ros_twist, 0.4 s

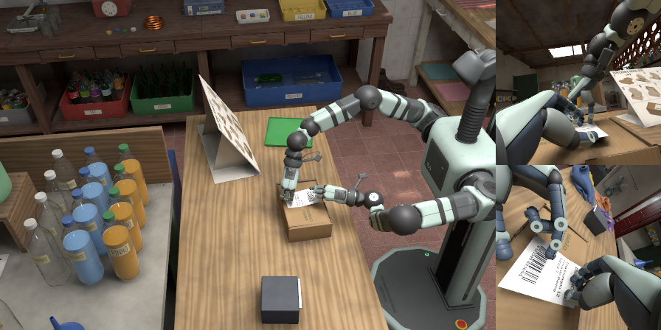R 625 -30 905, 3 -11 -99, 38 92 -9, 14, tips 13 26 104, 18 52 105, 3 53 105, -11 53 102. L 538 -23 930, 61 -64 -47, -75 -28 -60, 21, tips 15 -13 104, 13 -57 106, 5 -37 62, -8 -34 55. Base. Camera 831 1120 2069, -4 -75 -65, -99 9 -5

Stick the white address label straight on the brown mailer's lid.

right_twist: {linear: {x: 0.001, y: -0.001, z: -0.001}, angular: {x: 0.00, y: 0.00, z: 0.00}}
right_gripper: {position: 0.021}
right_thumb: {thumb_x: 0.000, thumb_y: 0.000, thumb_z: 0.000}
right_index: {index_x: 0.000, index_y: 0.003, index_z: -0.001}
right_middle: {middle_x: 0.000, middle_y: 0.000, middle_z: 0.000}
right_ring: {ring_x: 0.000, ring_y: 0.000, ring_z: 0.000}
left_twist: {linear: {x: -0.060, y: 0.016, z: 0.000}, angular: {x: 0.17, y: 0.03, z: -0.07}}
left_gripper: {position: 0.015}
left_thumb: {thumb_x: -0.008, thumb_y: -0.019, thumb_z: 0.000}
left_index: {index_x: 0.000, index_y: 0.000, index_z: 0.000}
left_middle: {middle_x: 0.000, middle_y: 0.000, middle_z: 0.000}
left_ring: {ring_x: 0.000, ring_y: 0.000, ring_z: 0.000}
cmd_vel: {linear: {x: 0.000, y: 0.000}, angular: {z: 0.000}}
